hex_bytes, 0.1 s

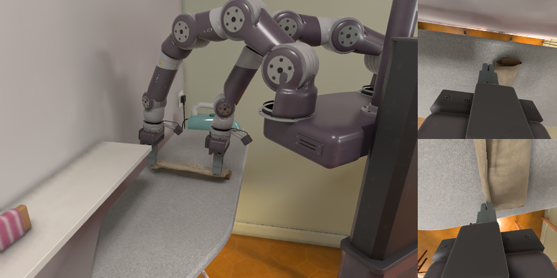R 29 467 884, -8 100 2, 26 0 97, 1. L -202 470 956, -11 99 3, 25 0 97, 2. Base. Camera 1410, 0 37 93, 100 0 0

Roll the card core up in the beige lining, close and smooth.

7F57EC870800800800FFF7F37E68667FA7E97FFFFF800800800
